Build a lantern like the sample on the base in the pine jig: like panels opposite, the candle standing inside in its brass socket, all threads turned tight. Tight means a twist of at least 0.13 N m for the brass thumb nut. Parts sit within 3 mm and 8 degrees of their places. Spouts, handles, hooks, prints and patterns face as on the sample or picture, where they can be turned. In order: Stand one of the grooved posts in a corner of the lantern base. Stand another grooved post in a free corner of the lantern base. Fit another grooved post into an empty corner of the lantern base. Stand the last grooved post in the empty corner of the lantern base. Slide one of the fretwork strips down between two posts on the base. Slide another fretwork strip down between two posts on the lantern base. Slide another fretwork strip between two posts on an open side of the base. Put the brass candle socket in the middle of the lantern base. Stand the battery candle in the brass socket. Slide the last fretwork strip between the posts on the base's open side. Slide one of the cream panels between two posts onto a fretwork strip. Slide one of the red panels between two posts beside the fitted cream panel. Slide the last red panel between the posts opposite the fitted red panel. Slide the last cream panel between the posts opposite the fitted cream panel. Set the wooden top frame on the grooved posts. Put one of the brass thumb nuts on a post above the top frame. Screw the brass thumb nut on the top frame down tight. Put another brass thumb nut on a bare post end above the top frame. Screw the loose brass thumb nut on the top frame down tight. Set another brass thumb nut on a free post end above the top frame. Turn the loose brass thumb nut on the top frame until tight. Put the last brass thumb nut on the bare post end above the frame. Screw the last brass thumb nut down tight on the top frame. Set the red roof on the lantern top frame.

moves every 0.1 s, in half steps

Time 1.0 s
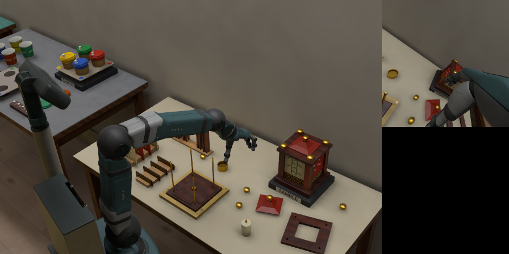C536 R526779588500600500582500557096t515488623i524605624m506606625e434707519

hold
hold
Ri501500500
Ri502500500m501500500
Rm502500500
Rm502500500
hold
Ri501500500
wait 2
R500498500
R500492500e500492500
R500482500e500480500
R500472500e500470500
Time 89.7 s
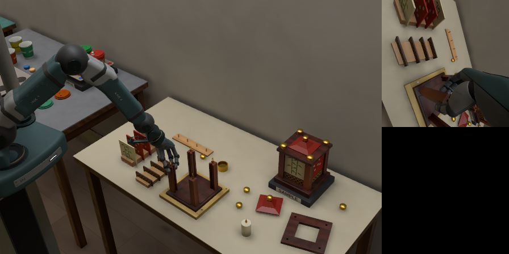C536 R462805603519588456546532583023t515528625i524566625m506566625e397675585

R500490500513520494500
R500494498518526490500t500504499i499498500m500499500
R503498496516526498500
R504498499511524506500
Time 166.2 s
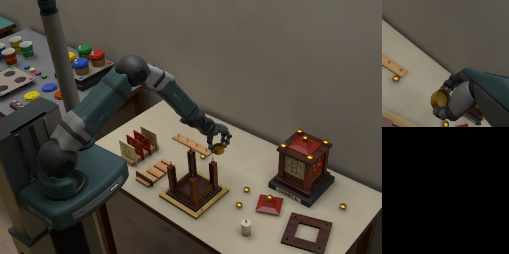C536 R507799623501600500578499563040t515519624i524573625m506574625e444676568

R417462431
R419482434
R422506436
R437540446
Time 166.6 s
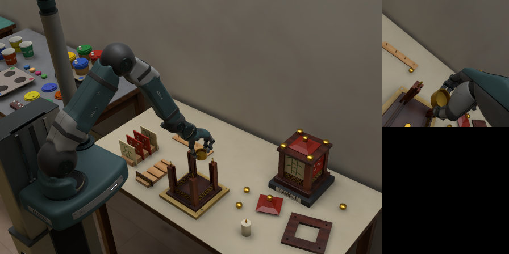C536 R490795609501600500578499563040t515519624i524573625m506574625e437665563

R453570461
R471596476
R486606488
R497600495
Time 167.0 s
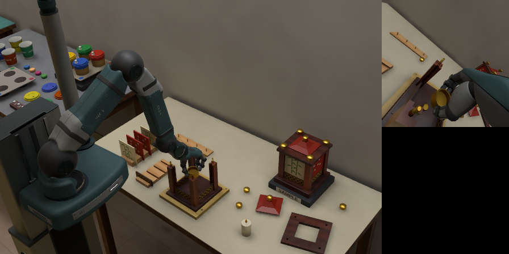C536 R483813603500600500578500563040t515518624i524573625m506574625e444676568

R498584500t499508499
R500554500
R500526500
R500508500
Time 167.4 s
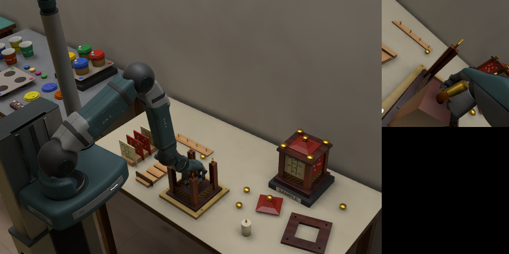C536 R483826603500600500578500563039t514519624i524573625m506574625e449687572

hold
hold
hold
hold
R498502498502502500500
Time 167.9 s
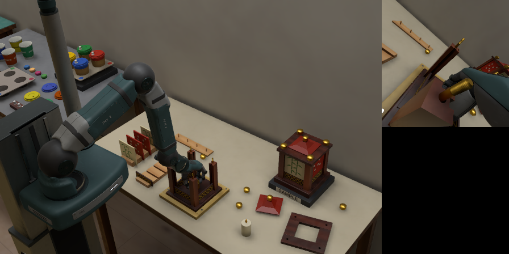C536 R483826604500600500578500562039t514519624i524573625m506574625e449687572

R498506498502504500500
R500508498
R500508498
R500510500
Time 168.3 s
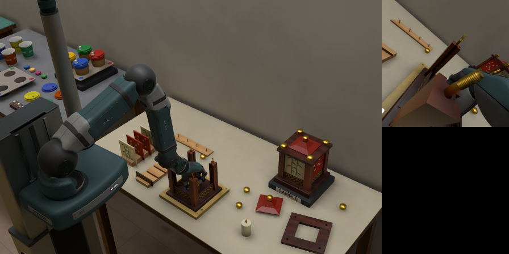C536 R483828603500600501579500561039t514518624i524573625m506574625e450689572

R500510500
R498508500
hold
hold
Rt502508499
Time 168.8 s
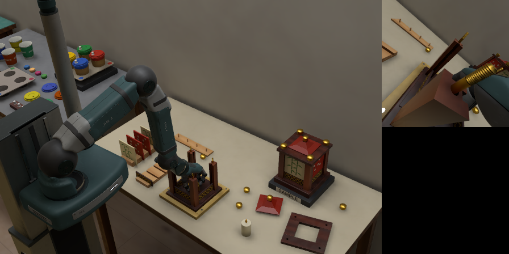C536 R482830603500600501579500561039t514519624i524573625m506574625e450690573

hold
hold
Rt500504500i500498500m500498500
Rt499500500i500499500m500500501
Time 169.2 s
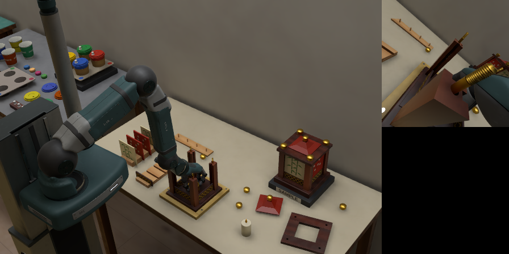C536 R482830603500600501579500561040t515518624i524573625m506574625e450690573

Rt499498500i500502500m500502500
Rt500496500i500504500m500504500
Rt500492500i500510500m500509499
R502500500500500500500t501494500
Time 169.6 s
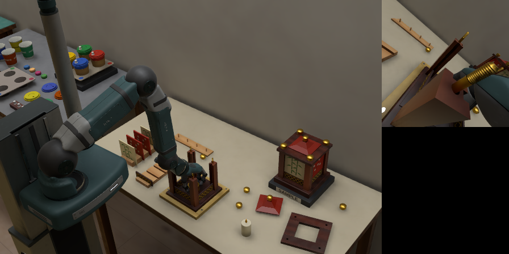C536 R482830603500600501579500561049t514514624i524578626m506579626e450690573

Ri500505500
Rm500501500
hold
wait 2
R498474500
